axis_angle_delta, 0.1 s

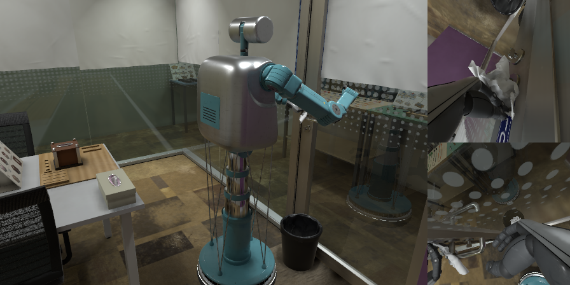R 580 -68 1056, -17 91 -38, 60 -21 -77, 30, tips 15 24 124, 24 69 126, 7 70 125. L 641 135 1070, 92 -37 11, 22 74 64, 0, tips 12 -43 125, 22 -48 125, 2 -49 127. Base. Camera -865 -1213 1517, 48 81 -34, 86 -52 -2

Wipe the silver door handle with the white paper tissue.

right position: 0.1 0.0 -0.1; rotation: 0.31 0.94 0.17 0.1; gripper: 3.0; thumb: 0.0 0.0 0.0
left position: 0.3 0.1 -1.4; rotation: 0.46 0.77 0.45 0.3; thumb: 0.4 -1.9 -0.6; index: -0.2 0.9 -0.4; middle: 0.2 0.8 -0.4
base: 0.0 0.0 0.0
